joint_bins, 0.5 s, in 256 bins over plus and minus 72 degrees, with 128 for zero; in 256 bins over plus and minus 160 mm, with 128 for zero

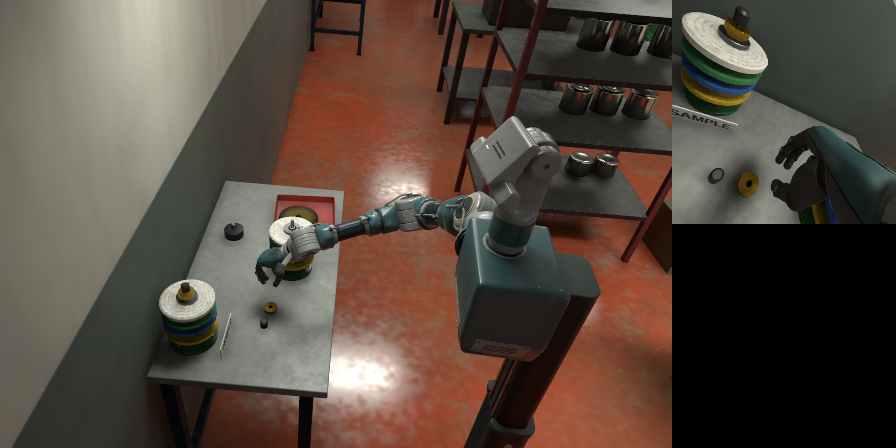R joints 29 50 -45 91 24 -59 57, 581 -314 120, 1 -2 -100, 95 -33 2, 21, tips 15 29 124, 24 65 125, 6 65 125, -10 40 65, -21 39 60. Torso joints 856. Base. Camera 315 764 1246, 6 -78 -63, -99 -13 6

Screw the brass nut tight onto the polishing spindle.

128 128 128 128 129 128 127 58 128 128 128 128 128 128 128 128 128 128 128 128 128 128 128 128 128 128 128
